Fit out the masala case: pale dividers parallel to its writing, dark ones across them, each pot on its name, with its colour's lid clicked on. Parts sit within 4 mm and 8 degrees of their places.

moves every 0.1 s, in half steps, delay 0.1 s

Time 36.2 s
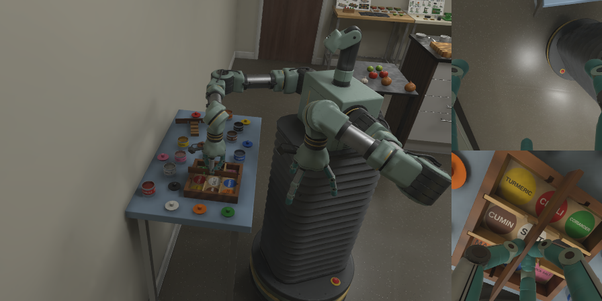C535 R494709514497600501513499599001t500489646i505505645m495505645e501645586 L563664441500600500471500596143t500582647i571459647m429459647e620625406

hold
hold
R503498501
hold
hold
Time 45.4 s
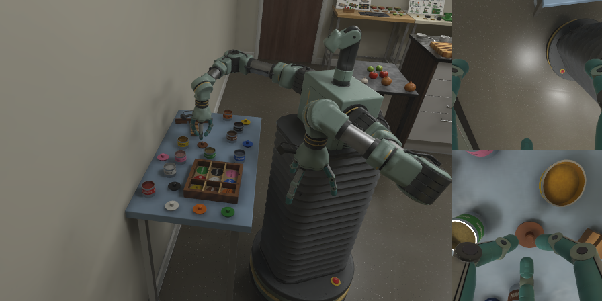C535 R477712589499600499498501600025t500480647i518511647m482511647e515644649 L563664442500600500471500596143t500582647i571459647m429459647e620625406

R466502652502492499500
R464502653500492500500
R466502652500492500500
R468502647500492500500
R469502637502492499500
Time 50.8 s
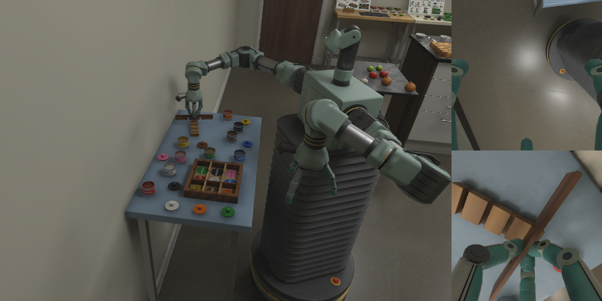C535 R466714638500600500489500599000t500489646i504504645m494505644e530645667 L563664442500600500471500596143t500582647i571459647m429459647e620625406

R542476364500508500500
R543488356500508500500
R545492355500508500500
R545496355501508502500
R545496355499510503500
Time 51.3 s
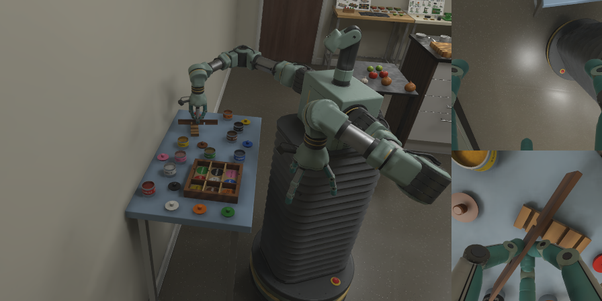C535 R473709613499600500495500600000t500489646i504504645m494505644e524643661 L563664442500600500471500596143t500582647i571459647m429459647e620625406

R545496355499510503500
R543496356498510501500
R543496356498508501500
R544496358498508501500
R545494355498508501500
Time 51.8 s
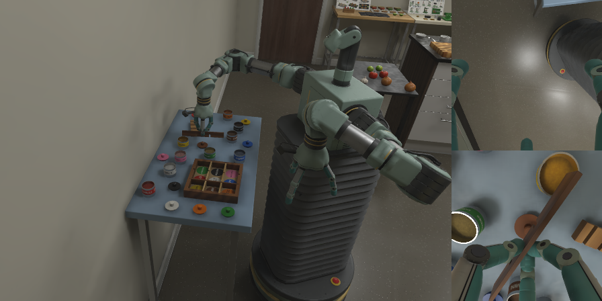C535 R481709585498600500501500600000t500489646i504504645m495505644e514644647 L563664442500600500471500596143t500582647i571459647m429459647e620625406

R546496357498508501500
R545496355498508501500
R544496358498508501500
R543496356499510503500
R543496361499510503500
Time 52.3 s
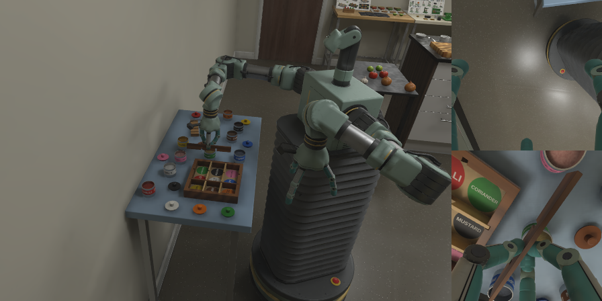C535 R489709556497600500506500600000t500489646i504504645m495505644e504645626 L563664442500600500471500596143t500582647i571459647m429459647e620625406

R541498366499510503500
R536504385
R529510410500506500500
R521512441
R511508469
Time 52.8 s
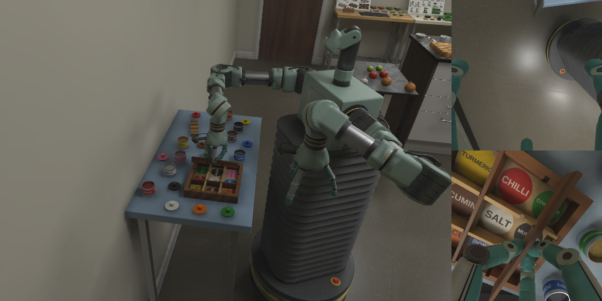C535 R496709531496600500512500599000t500489646i504504645m495505644e500647602 L563664441500600500471500596143t500582647i571459647m429459647e620625406

R506502490498502501500
hold
hold
R501498502
hold
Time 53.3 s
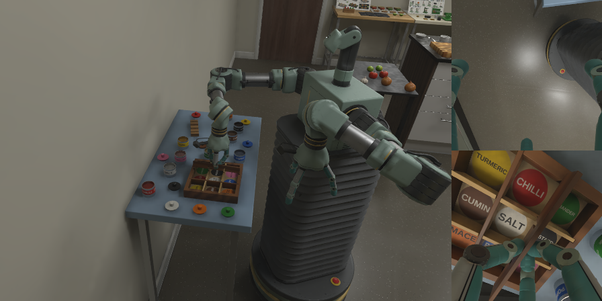C535 R497710527496600500514501599000t500489646i504504645m495505644e500648598 L563664442500600500471500596143t500582647i571459647m429459647e620625406

R501500502
R501504506501498502500
R500508509500498504500
R500510509
R501512506
R501510506501500502500
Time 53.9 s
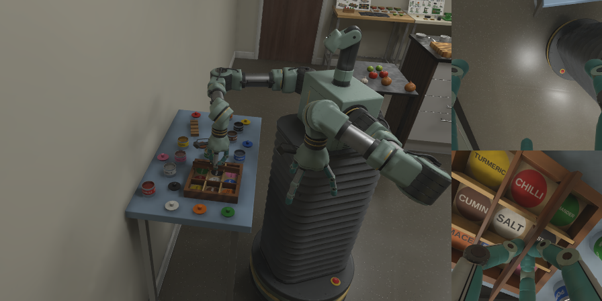C535 R497712528495600500513500599000t500489646i504504645m495505644e500648598 L563664442500600500471500596143t500582647i571459647m429459647e620625406

R501506506
R502502508
R502500508
R504500507
R506502503500502500500
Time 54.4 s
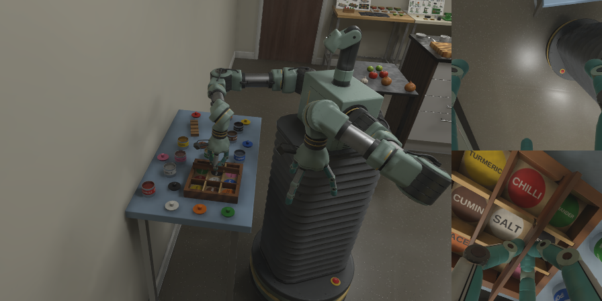C535 R497713529494600501513500599000t500489645i504505645m495505644e500649599 L563664442500600500471500596143t500582647i571459647m429459647e620625406

R507504501499502498500
R507504501500502496500
R504504500499500494500
R503502501500498496500
R502500499498496496500
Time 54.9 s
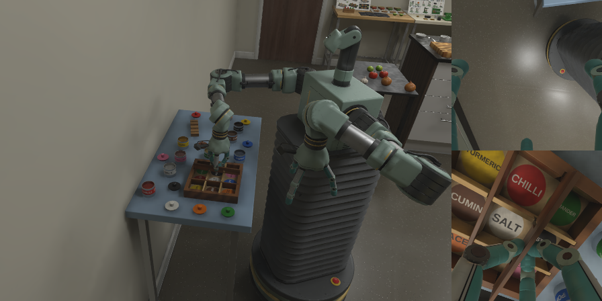C535 R497714529496600501514500599000t500489646i504504645m495505644e500650599 L563664442500600500471500596143t500582647i571459647m429459647e620625406

R504498498499494498500
R502500499499496498500
R501502502499500498500
R502504504
R504508503499502498500
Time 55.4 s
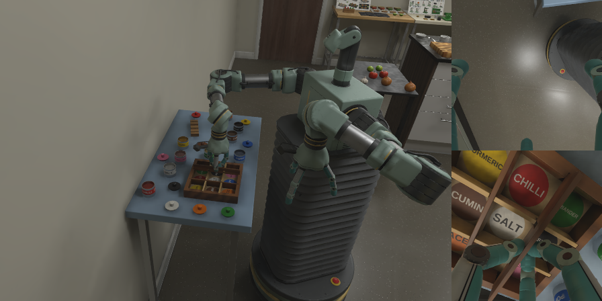C535 R497715529497600500512500599000t500489645i504505645m495505644e500650599 L563664442500600500471500596143t500582647i571459647m429459647e620625406

R501508502
R498506501
R494504501
R495502503
R497502506
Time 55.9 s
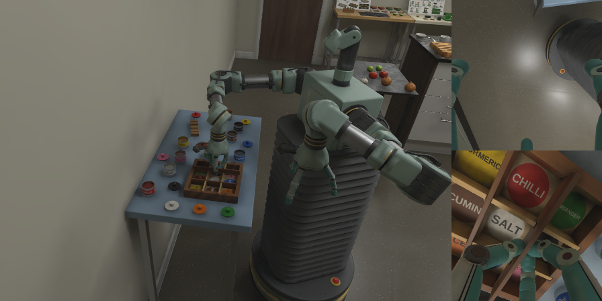C535 R497717529498600500512500599000t500489645i504505645m495505644e500652599 L563664442500600500471500596143t500582647i571459647m429459647e620625406

R501502506
R507502505
R508500502
R508500498
R503500496
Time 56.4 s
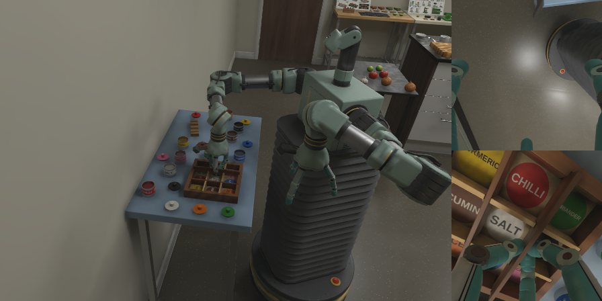C535 R497717529498600500512500599000t500489645i504505645m495505644e500652599 L563664441500600500471500596143t500582647i571459647m429459647e620625406

R496500497
R494500501
R493500504
R497500506
R500502504
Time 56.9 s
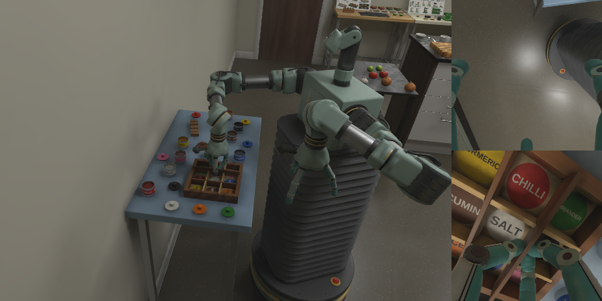C535 R497717529498600500512500599000t500489645i504505645m495505644e500652599 L563664442500600500471500596143t500582647i571459647m429459647e620625406

R505502502
R503502501
hold
R501500502
hold
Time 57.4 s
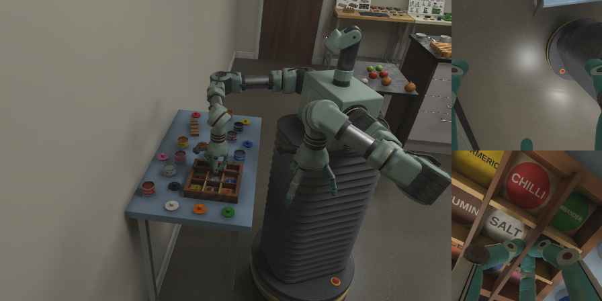C535 R497718529498600500512500599000t500489645i504505645m495505644e500653599 L563664442500600500471500596143t500582647i571459647m429459647e620625406

hold
hold
hold
R500498504
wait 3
R499506503
R499514503
R499514503
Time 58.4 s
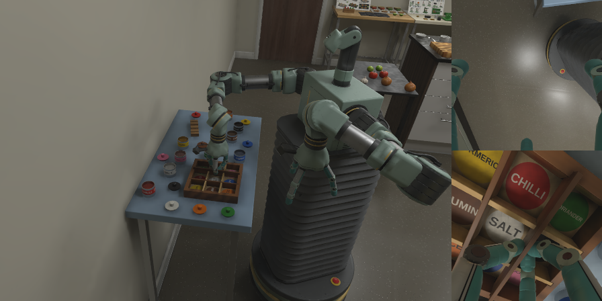C535 R497719529498600500512500599000t500489645i504505645m495505644e500653599 L563664442500600500471500596143t500582647i571459647m429459647e620625406

hold
R499504503
hold
hold
hold
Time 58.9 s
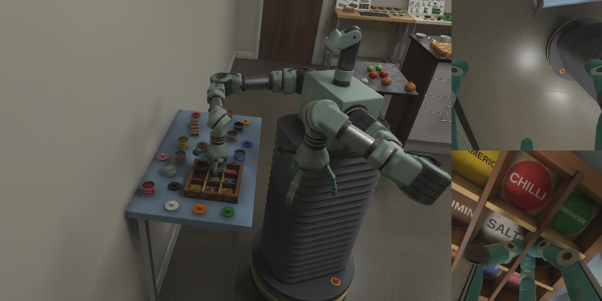C535 R497721529498600500512500599000t500489645i504505645m495505644e500654599 L563664442500600500471500596143t500582647i571459647m429459647e620625406

Rt500521488i476484479m523485481
Rt500507496i491494494m509494494
Rt500499500i501500500m499500500
Rt500498500i502501500m499501500
Rt500498500i502501500m498501500
Rt500497499i503502499m497502499
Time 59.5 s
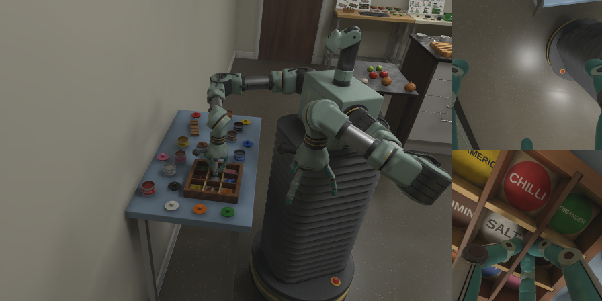C535 R497721529498600500512500599005t500486646i506506646m493506645e500654599 L563664442500600500471500596143t500582647i571459647m429459647e620625406

Rt500492500i512505500m492504501
Ri515506500m492504501
Rt500497501i517506502m490504502
Ri516505503m490503502
R500498504i515504504m490503503
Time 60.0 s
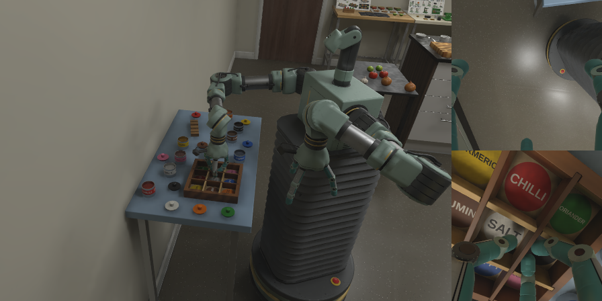C535 R497720529498600500512500599018t500478646i512509643m488509644e500654599 L563664442500600500471500596143t500582647i571459647m429459647e620625406

R501480506i515504505m490502503
R506460511i516504505m489502503
R523452535i515503505m490502503
R544454560499498498500m497501501
R564466586499496498500i498499501m503499500
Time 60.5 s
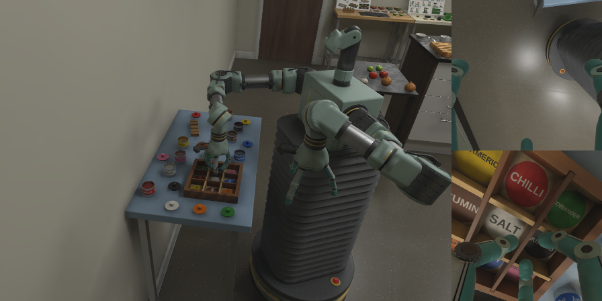C535 R497716530498600500512500599034t500479647i525513647m477511647e500651600 L563664442500600500471500596143t500582647i571459647m429459647e620625406

R574478599499494498500i491498499m506499499
R578488603i490497498m505499499
R579494605501494497500
R577496601501494497500
R572498595501494497500i498500500
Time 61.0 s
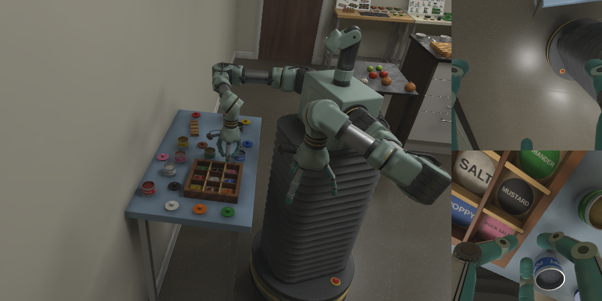C535 R511712547498600499509501600027t500479647i520511647m481511647e502649617 L563664442500600500471500596143t500582647i571459647m429459647e620625406

R559498580501494497500i499500500
R547498561
R530498538
R516498521502498499500
hold
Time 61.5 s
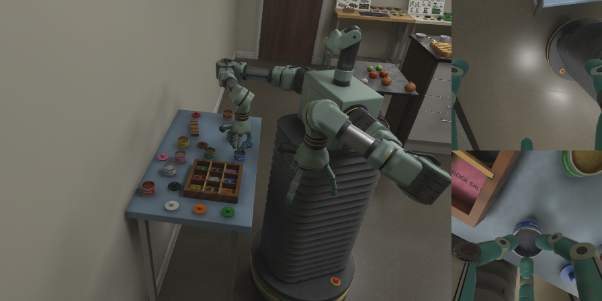C535 R522712562500600499506501600026t500479647i518510647m482511647e505649630 L563664442500600500471500596143t500582647i571459647m429459647e620625406

hold
hold
hold
R502502499t500492500i507504500m493504500
R501508497t500483500i514508500m486508500
R503518496t500484500i514508500m486508500
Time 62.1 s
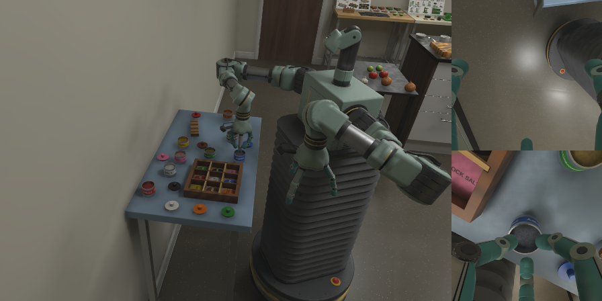C535 R522712563500600500505500600029t500477647i519511647m481511647e505649630 L563664442500600500471500596143t500582647i571459647m429459647e620625406

R501526497
R502532499
R501532502
R502524504
hold
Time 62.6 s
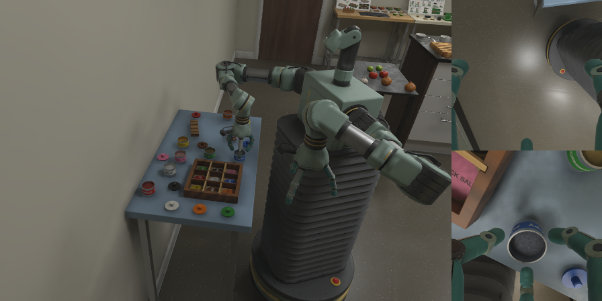C535 R522717562500600500505500600061t500462647i533519647m467519647e505653630 L563664442500600500471500596143t500582647i571459647m429459647e620625406

hold
hold
hold
Rt500505500i496498500m504498500
Ri495497500m505497500
Rt500505500m505497500
